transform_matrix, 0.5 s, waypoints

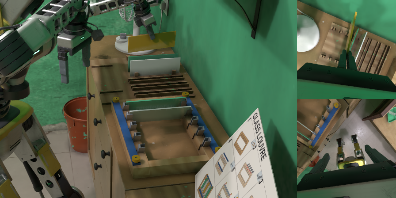R 278 -24 326, 0 0 -100, 0 -100 0, 110. L 237 684 169, 23 31 -92, 71 -70 -5, 5. Base. Camera 908 -1082 941, -31 81 -50, 92 38 5
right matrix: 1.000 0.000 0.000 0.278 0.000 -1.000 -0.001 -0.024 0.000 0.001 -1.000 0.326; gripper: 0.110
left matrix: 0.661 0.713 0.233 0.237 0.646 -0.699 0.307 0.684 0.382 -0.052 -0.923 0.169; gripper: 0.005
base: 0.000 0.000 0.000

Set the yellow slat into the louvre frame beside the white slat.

right matrix: 1.000 0.000 0.000 0.278 0.000 -1.000 0.000 -0.025 0.000 0.000 -1.000 0.326
left matrix: 0.735 0.657 0.168 0.332 0.564 -0.730 0.385 0.503 0.376 -0.188 -0.907 0.168; gripper: 0.000
